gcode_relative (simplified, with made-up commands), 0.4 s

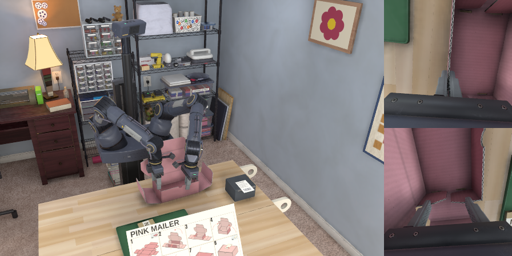R 549 -25 83, 0 0 -100, 100 0 0, 69. L 614 118 59, 1 -14 -99, -100 -1 -1, 3. Base. Camera 1903 -429 1120, -81 36 -46, 40 92 1

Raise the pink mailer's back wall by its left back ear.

T1 G91 G1 X0.7 Y0.0 Z-0.3 A0.0 B-0.1 C0.0 S63.2
T2 G91 G1 X0.0 Y0.0 Z0.0 A0.0 B0.1 C0.2 S42.8
